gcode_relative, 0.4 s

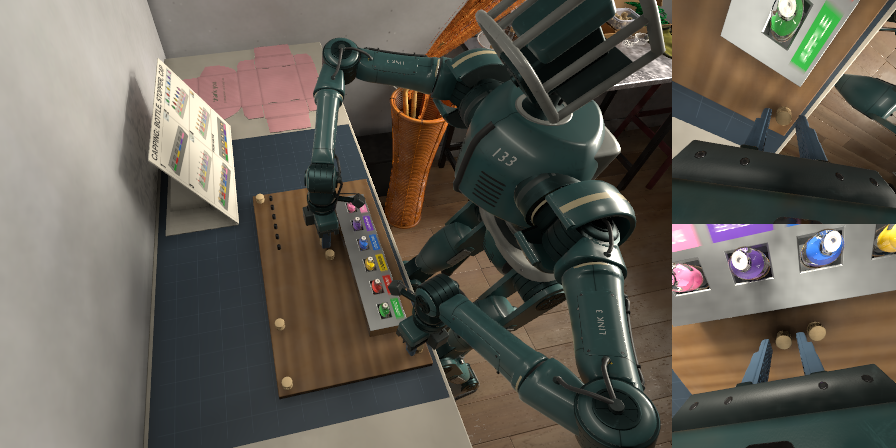R 439 -76 41, 0 0 -100, -6 100 0, 35. L 297 245 41, 0 0 -100, -95 -32 0, 35. Base. Camera 551 572 914, -14 -61 -78, -98 22 0

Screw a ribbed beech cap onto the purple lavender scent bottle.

T1 G91 G1 X-0.3 Y0.2 Z-7.7 A-0.1 B0.1 C0.0 S0.3
T2 G91 G1 X0.3 Y0.3 Z-7.4 A0.0 B0.1 C0.5 S0.3
